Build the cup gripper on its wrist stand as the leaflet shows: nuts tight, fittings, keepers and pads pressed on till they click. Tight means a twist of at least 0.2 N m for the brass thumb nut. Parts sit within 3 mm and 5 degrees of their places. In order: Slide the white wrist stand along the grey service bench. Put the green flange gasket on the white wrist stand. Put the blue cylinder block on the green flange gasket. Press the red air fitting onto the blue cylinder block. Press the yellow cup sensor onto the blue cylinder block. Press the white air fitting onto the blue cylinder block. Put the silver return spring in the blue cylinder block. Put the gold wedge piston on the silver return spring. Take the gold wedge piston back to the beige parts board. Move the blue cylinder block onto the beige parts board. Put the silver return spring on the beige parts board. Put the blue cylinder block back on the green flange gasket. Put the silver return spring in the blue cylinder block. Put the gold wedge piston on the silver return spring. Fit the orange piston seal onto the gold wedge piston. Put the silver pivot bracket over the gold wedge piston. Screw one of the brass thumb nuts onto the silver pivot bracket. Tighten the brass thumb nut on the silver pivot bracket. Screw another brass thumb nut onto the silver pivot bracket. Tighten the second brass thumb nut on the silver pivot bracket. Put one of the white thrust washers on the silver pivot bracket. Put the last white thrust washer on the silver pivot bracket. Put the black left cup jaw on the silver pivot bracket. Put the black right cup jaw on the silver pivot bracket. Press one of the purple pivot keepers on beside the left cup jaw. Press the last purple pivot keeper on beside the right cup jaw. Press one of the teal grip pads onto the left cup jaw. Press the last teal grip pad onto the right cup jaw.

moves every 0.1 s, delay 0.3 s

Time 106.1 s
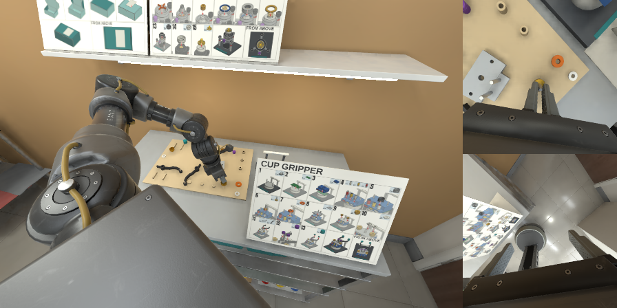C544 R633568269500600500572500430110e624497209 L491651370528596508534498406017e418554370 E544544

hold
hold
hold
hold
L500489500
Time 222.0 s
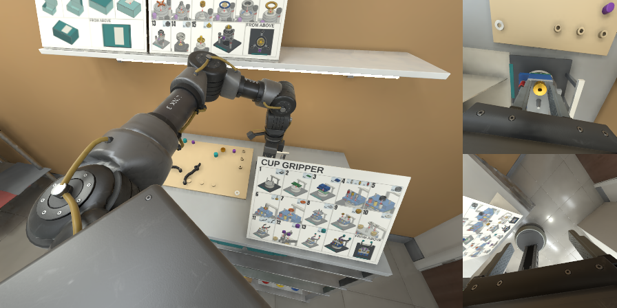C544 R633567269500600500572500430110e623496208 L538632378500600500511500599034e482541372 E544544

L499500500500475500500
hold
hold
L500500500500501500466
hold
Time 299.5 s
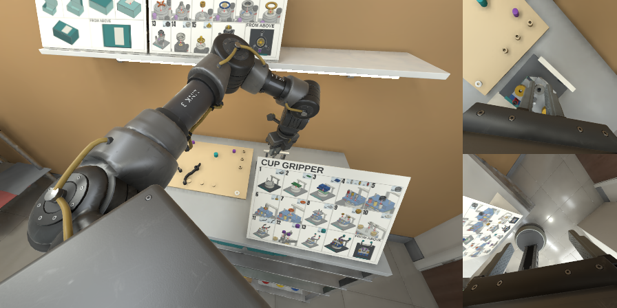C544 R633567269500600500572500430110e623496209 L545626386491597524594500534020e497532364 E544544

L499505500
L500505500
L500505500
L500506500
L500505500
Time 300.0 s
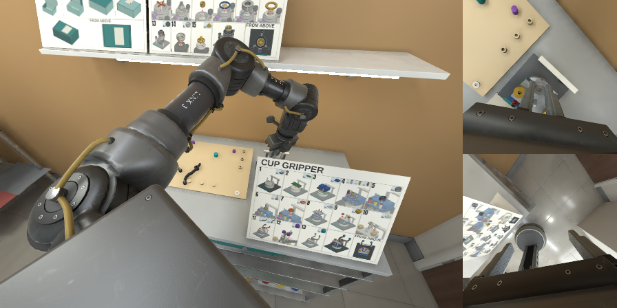C544 R633567269500600500572500430110e623496209 L545629386491597524594500534020e498533365 E544544

L500505500
L500505500
L500505500
L500505500
L499505500
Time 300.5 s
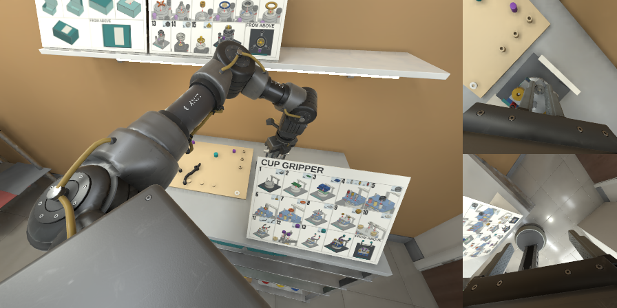C544 R633567269500600500572500430110e623496209 L545632386491597524594500534020e498536365 E544544

L499504500
hold
hold
L500501500500500500515
L500501500500500500510
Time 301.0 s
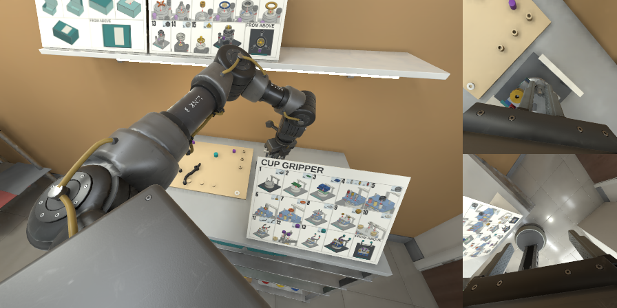C544 R633567269500600500572500430110e623496209 L545634386491597524594500534020e498537365 E544544

hold
L501501500
hold
hold
hold
hold
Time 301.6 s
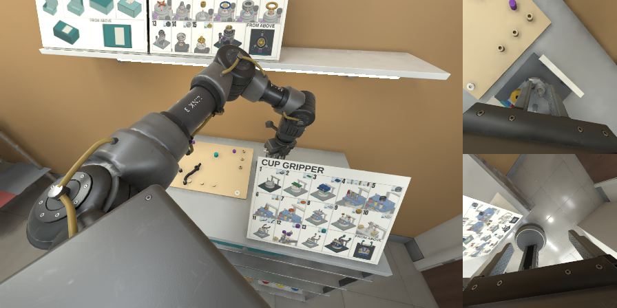C544 R633567269500600500572500430110e623496209 L545634386491597524594500534031e499537365 E544544

L501492500
L500482499
L496475498500498499500
L489476496500496498500
L478483494501491495500
L468492491501486493500e462490513
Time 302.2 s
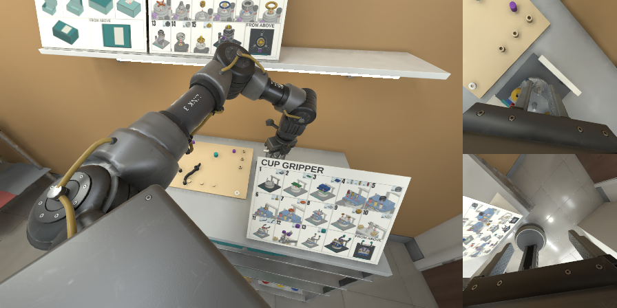C544 R633567269500600500572500430110e623496208 L545629386491597524594500534030e496533365 E544544

L464504487497484492500
L464514483492484492500
L464522477488483492500
L464525472487482491500
L465527468486481489500
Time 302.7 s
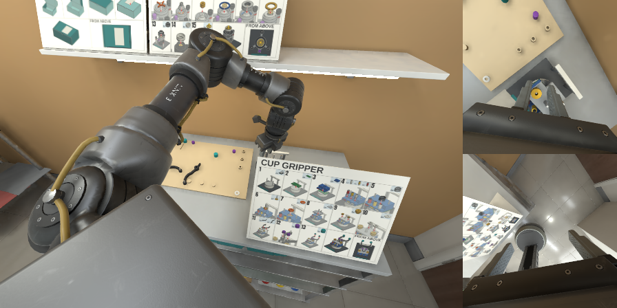C544 R633567269500600500572500430110e623496209 L533624383496597523586492550030e482530370 E544544

L466528467487481488503e442526506
L470529466487482489500
L476529466488484490500
L483526471490487492500
L489520478492490494500
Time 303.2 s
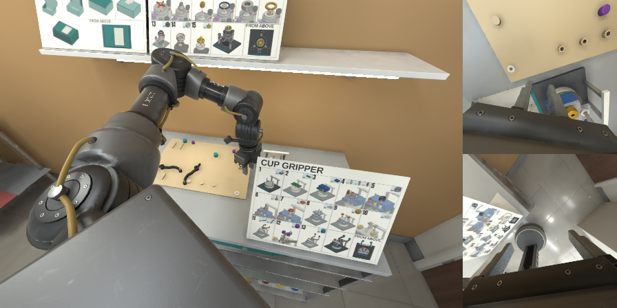C544 R633567269500600500572500430110e623496208 L515637369509600502564492576030e455541376 E544544

L494513486494494497500
L497508493496497498500
L498503497498499499500
L499501499
hold
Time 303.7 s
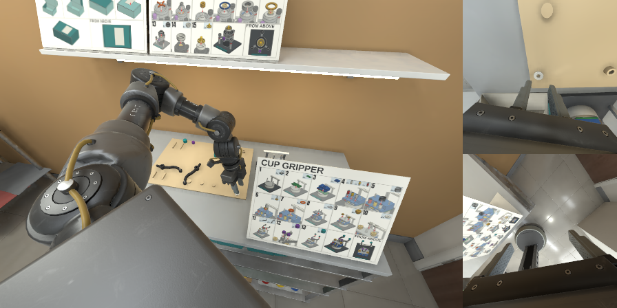C544 R633567269500600500572500430110e623496208 L507649355522597489546499589033e438553376 E544544

hold
L501508500
L501515500
L500516500
L500511500
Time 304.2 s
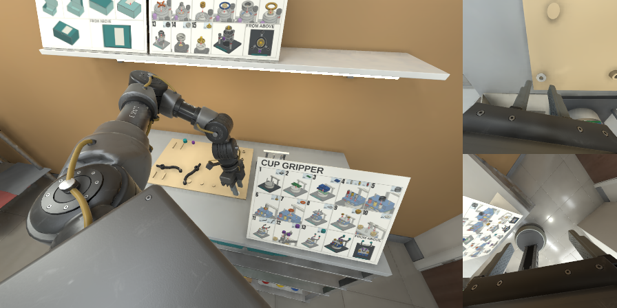C544 R633567269500600500572500430110e623496209 L507650355523597488545500589033e438553376 E544544

hold
hold
hold
L500500500500500500466
hold
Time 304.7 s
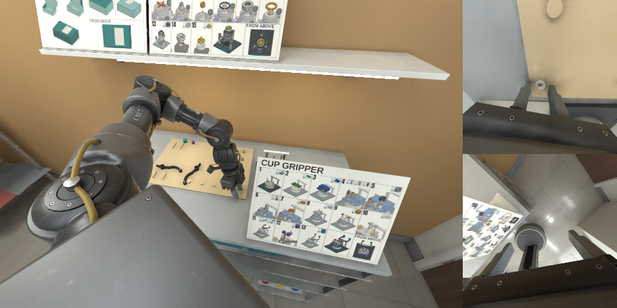C544 R633567269500600500572500430110e623496208 L507655355523597488545500589033e439557376 E544544

hold
hold
hold
hold
hold
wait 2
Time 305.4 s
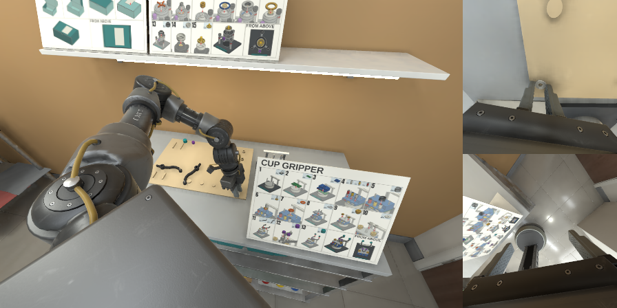C544 R633567269500600500572500430110e623496209 L507655355523597488545500589021e439557376 E544544

hold
L501490501
L504479505500498500500e500485501
L511470515500491500500
L518466524500483500500
L526463531500477500500
L531463533500475501500
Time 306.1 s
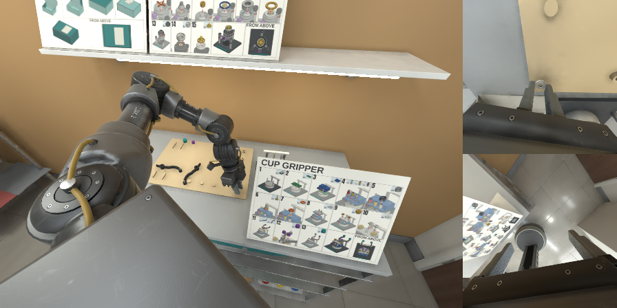C544 R633567269500600500572500430110e623496208 L508650357523597489543500590020e439554376 E544544

L535463531500475501500
L537464528500476500500e530477501
L538472524501476500500
L539482521501476500500
L539490518500477500500
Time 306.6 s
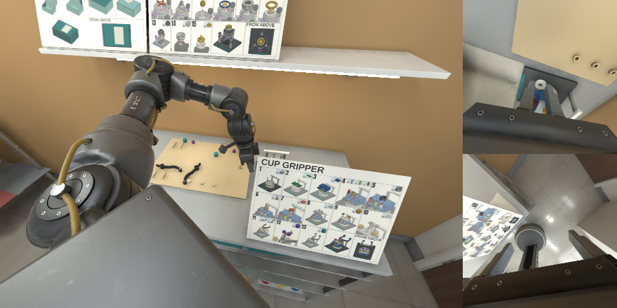C544 R633567269500600500572500430110e623496208 L524629373525597499500501600020e449542376 E544544

L539492515500478500500
L539496513501478500500
L539498511501477500500
L531500507501481500500
L521500504501487499500e524499494
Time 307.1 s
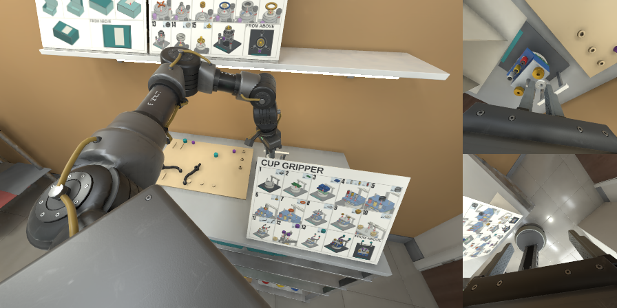C544 R633567269500600500572500430110e623496208 L542624381523597509464501593020e465539376 E544544

L511502503
L504503502500498500500
L500504501
L500502500500500500500
hold
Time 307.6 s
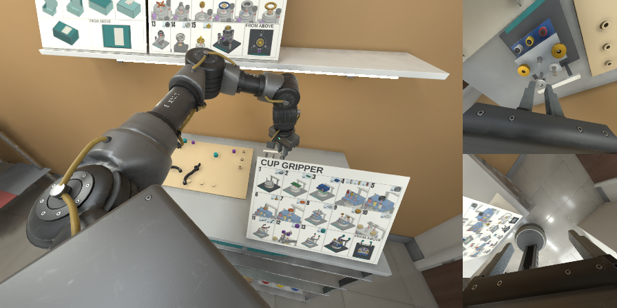C544 R633567269500600500572500430110e623496209 L554624384521597515442500582020e481539373 E544544

hold
hold
L500499500
hold
L500499500
hold
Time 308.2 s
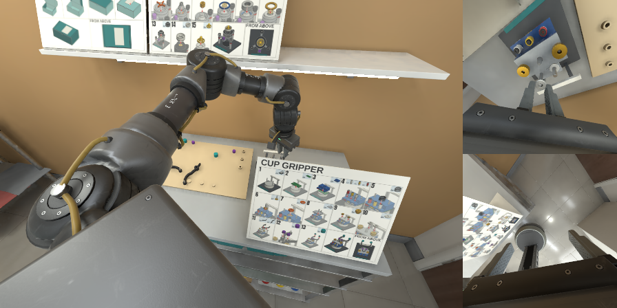C544 R633567269500600500572500430110e623496209 L554625384521597515442500582020e482540372 E544544

L499499500
hold
hold
L500500500
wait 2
L500502500
L500504500
L500505500
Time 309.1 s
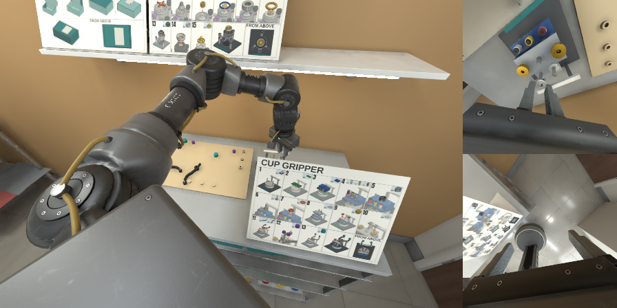C544 R633567269500600500572500430110e623496208 L554625384521597515442500582020e482540372 E544544

L500505500
L500505499
L500505499
L500506500
L500506500
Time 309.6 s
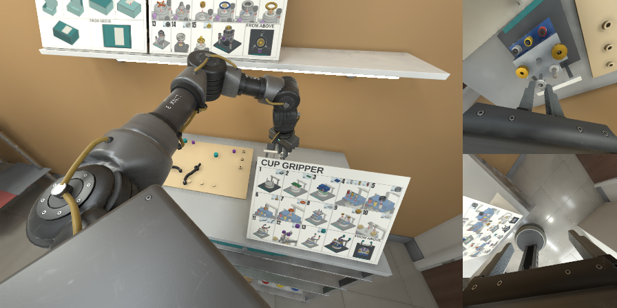C544 R633567269500600500572500430110e623496208 L555627385521597515442500582020e482541372 E544544

L500505500
L500505500
L500505500
L500505500
L499505500
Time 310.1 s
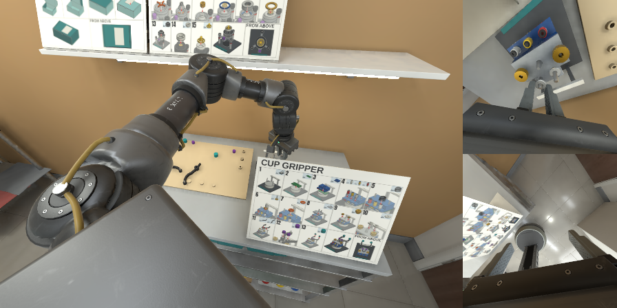C544 R633567269500600500572500430110e623496208 L555629384521597515442500582020e483543372 E544544

L499505500
L500505500
L500505500
L500505500
L500503499
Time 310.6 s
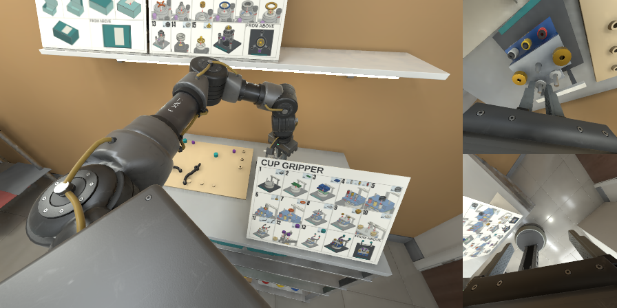C544 R633567269500600500572500430110e623496209 L554632385521597515442500582020e482545373 E544544

L500502499
hold
L500501500500500500515
L500501500500500500508
hold
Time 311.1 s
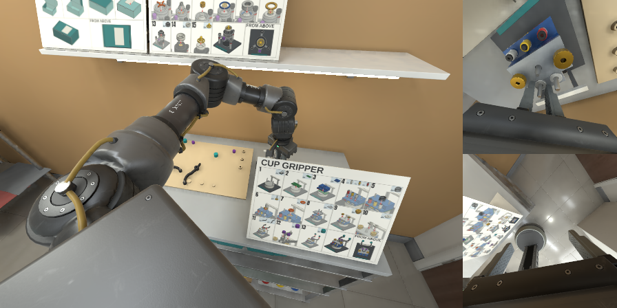C544 R633567269500600500572500430110e623496209 L555634384521597515442500582020e483546373 E544544

hold
hold
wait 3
L500490500
L499480499500501500500
L495476498501504501500
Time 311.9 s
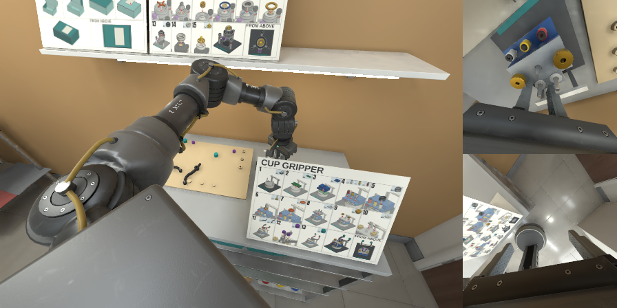C544 R633567269500600500572500430110e623496209 L555634385521597515442500582028e483546373 E544544

L489479496503508502500e492481500
L483485493506515502500
L476491490508522503500
L470498489507526504500
L467501490504528505500
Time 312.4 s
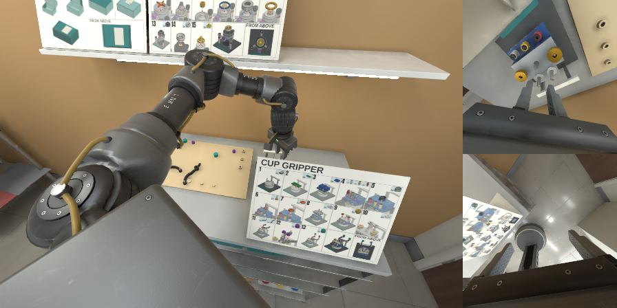C544 R633567269500600500572500430110e623496209 L551624383521596517452495588028e478538373 E544544

L465505491501528507500
L464507492500528509500
L462513494500529509500e476499502
L462518495501529509492
L460521497501529509500
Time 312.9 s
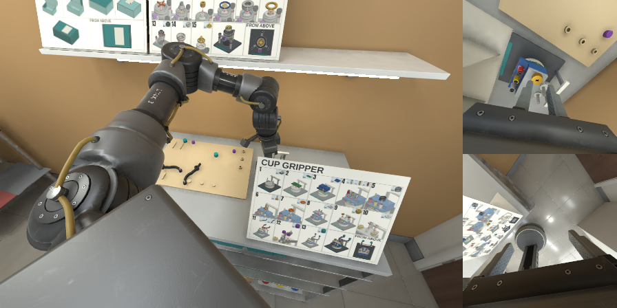C544 R633567269500600500572500430110e623496208 L536625378520597514494486599028e467537375 E544544

L460520499501529509500
L460516500502530509500
L461511501502530508500
L462506502503530508500
L462505502503529507500
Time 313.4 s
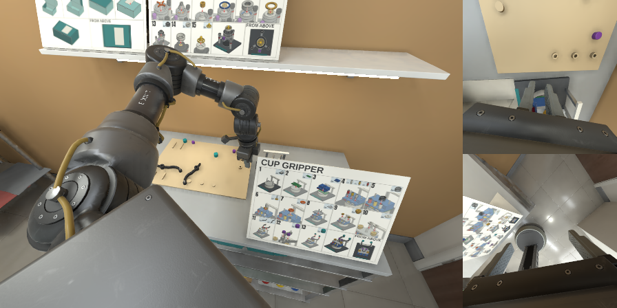C544 R633567269500600500572500430110e623496208 L516634377510599508546488588020e455538376 E544544

L462504503503530507500e470507498
L461504504504530506500e469507496
L462505505504530506500
L463505505504529505500
L464504506504529504500
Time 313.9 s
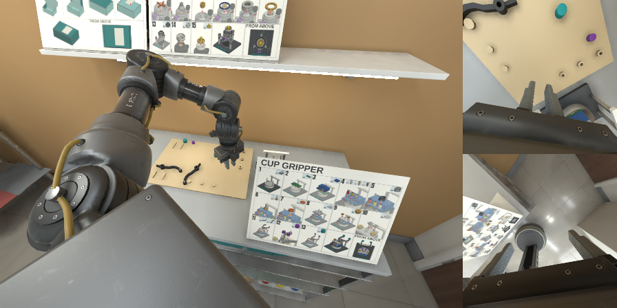C544 R633567269500600500572500430110e623496209 L494638379502599511588493547020e439542375 E544544

L464504506505529504500
L464504506505530504500
L464504507505530503500e455516482
L465504507504530502500
L464505507504530502500
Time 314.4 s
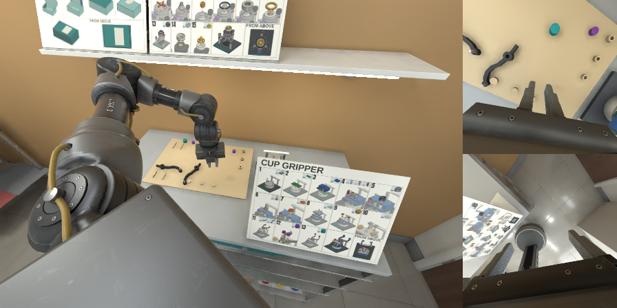C544 R633567269500600500572500430110e623496209 L478640382502598517600498502020e424544372 E544544

L465505507504530501500
L465504507504530500500
L466504507504530499500
L465504507504530499500
L465504506503530499500
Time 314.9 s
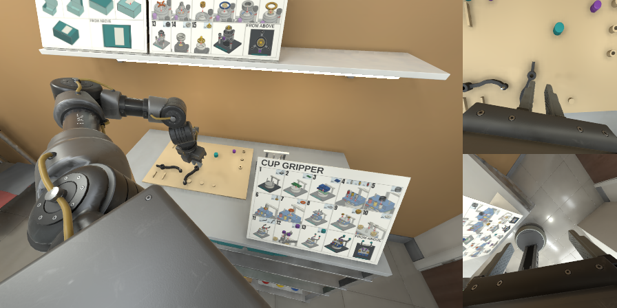C544 R633567269500600500572500430110e623496208 L460642385510597521587502451020e400552360 E544544

L465504507503531499500
L466504507503531498500
L466505506502531498500
L466505506500531497500
L466506505498530497500
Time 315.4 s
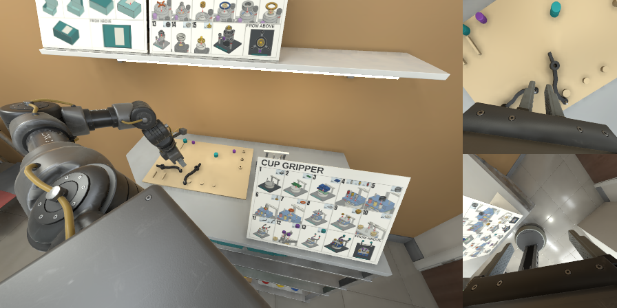C544 R633567269500600500572500430110e623496209 L440644389524596517546505411020e380559340 E544544

L471505505497526498500
L478504503497520499500
L486502502498513499500
L492501501499507500500
L497500500500503500500
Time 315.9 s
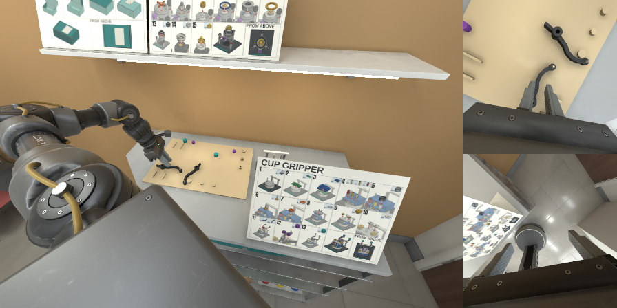C544 R633567269500600500572500430110e623496208 L426647392533594502503501400020e378558338 E544544

hold
hold
hold
hold
L500500500
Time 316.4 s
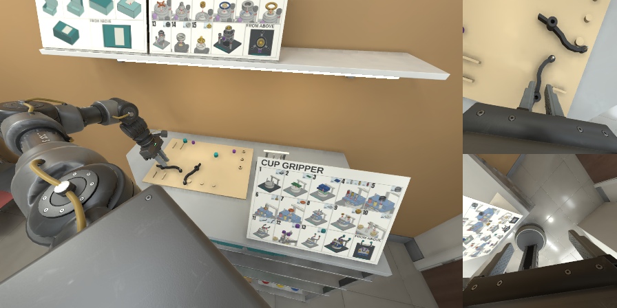C544 R633567269500600500572500430110e623496208 L423647392533594498493500400020e380557340 E544544

hold
L500501500
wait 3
L500506500
L500512500
L500516500
L499515500
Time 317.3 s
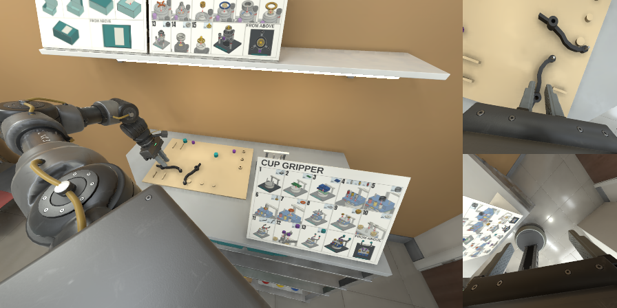C544 R633567269500600500572500430110e623496209 L423648392533594498493500400020e380557341 E544544

L499511500
L500507499
hold
hold
hold
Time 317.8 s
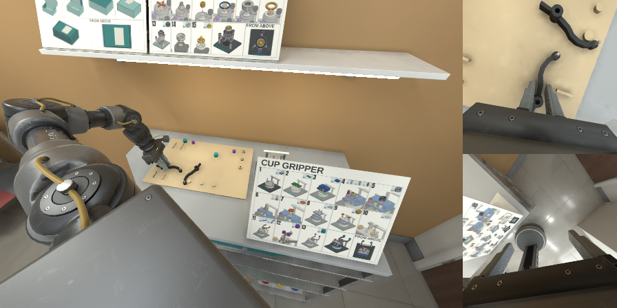C544 R633567269500600500572500430110e623496208 L423654392533594498493500400020e382557343 E544544

L500500500500500500480
hold
hold
hold
hold
hold
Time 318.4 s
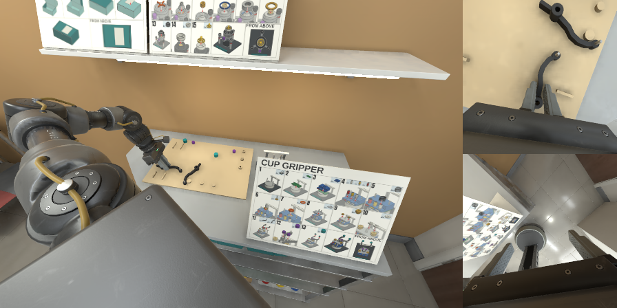C544 R633567269500600500572500430110e623496208 L423655392533594498493500400009e382557343 E544544

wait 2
L501490500
L505481499500499500500
L516478498500494500500
L528481497500488500500
L541483496500482500500e499504499
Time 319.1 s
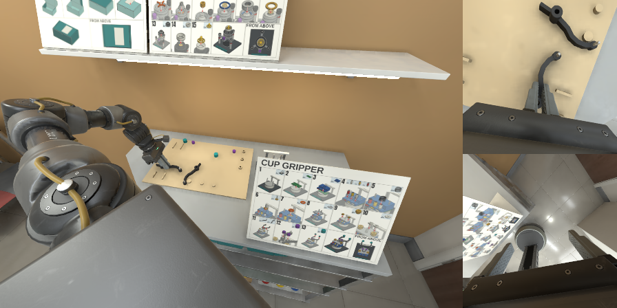C544 R633567269500600500572500430110e623496208 L423651392533594498494500400008e381557341 E544544

L550485496500478500500e503504504
L555486495500476500500
L555488495500476500500
L556487495500476499500
L555488495500476499500
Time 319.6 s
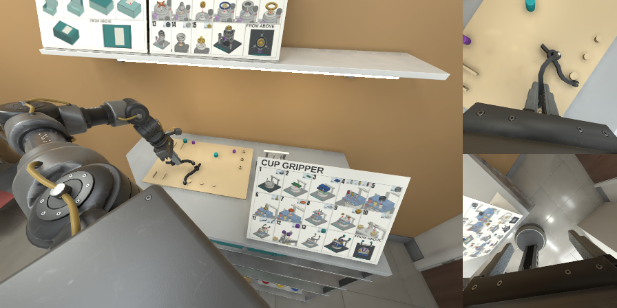C544 R633567269500600500572500430110e623496209 L441644391532594507521500402008e381557341 E544544

L555488496500476499500
L555488496500476500500
L555488497500476500500e556484540
L555488497500475500500
L555487498500475500500
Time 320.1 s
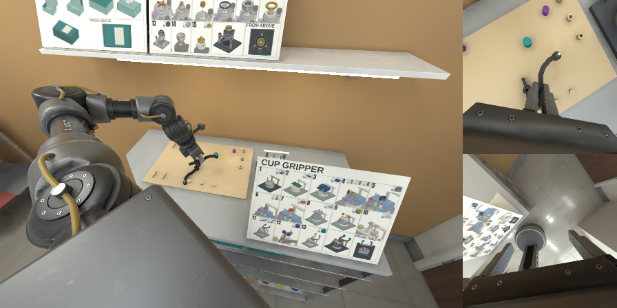C544 R633567269500600500572500430110e623496209 L469637388527594520559500420008e393554354 E544544

L554488497500476500500
L554488498500476500500
L554488499500475500500e580482516
L554488500500475500500e582477508
L554487502500475500500e581476500
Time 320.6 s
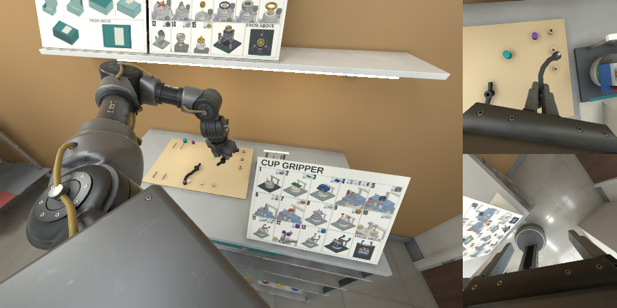C544 R633567269500600500572500430110e623496208 L497632386516594529587500451008e425546372 E544544

L554488504500476500500e579475492
L553489506500476500500e575479486
L551490509501477500500
L545492511501478500500
L535495509500483500500e546499484
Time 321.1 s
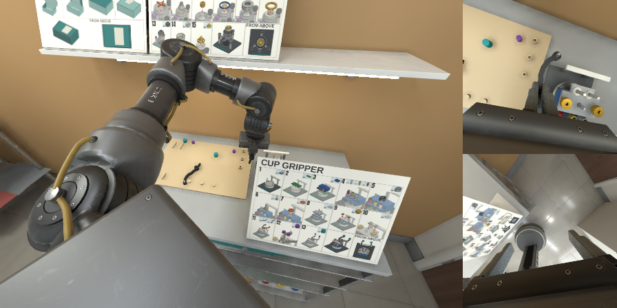C544 R633567269500600500572500430110e623496209 L524626387502594533600500493008e466535375 E544544

L523498507500488499500e533495486
L513501504501494499500
L505504502
L501504501500500500500
hold
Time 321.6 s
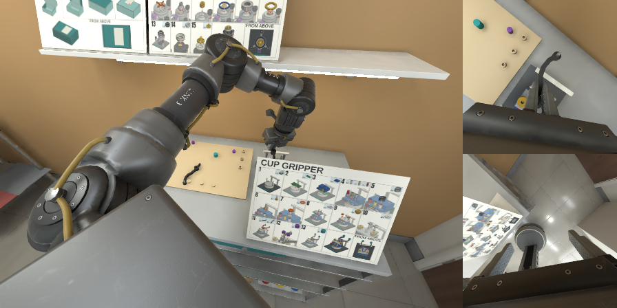C544 R633567269500600500572500430110e623496208 L543623391492594532597500523008e493532366 E544544

L500500500
hold
hold
hold
hold
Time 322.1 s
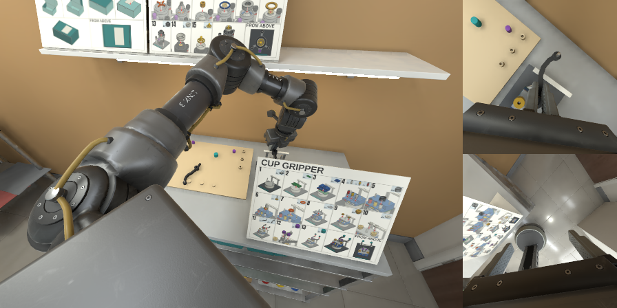C544 R633567269500600500572500430110e623496208 L544625392492594532597500524008e496532365 E544544

L499500500500499500500
L499500500500498500500
L500500499500498500500
L500501499
L500502499
L499504500
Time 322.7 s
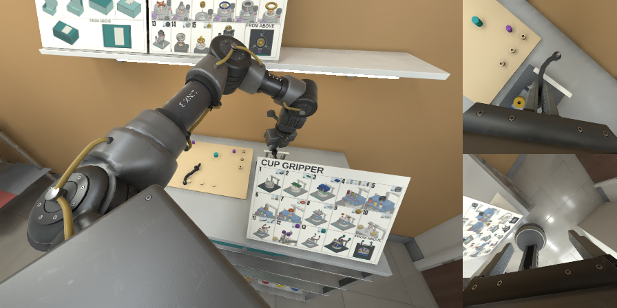C544 R633567269500600500572500430110e623496208 L544624392491594532597500526008e496533365 E544544

L500505500
L500505500
L500505500
L500505500
L499505500
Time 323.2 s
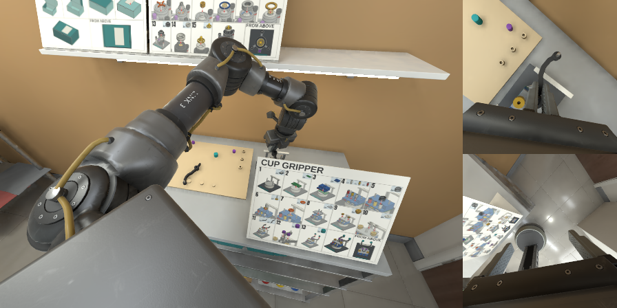C544 R633567269500600500572500430110e623496208 L544626392491594532597500526008e496534366 E544544

L499505500
L499505500
L500505500
L500505500
L500505500
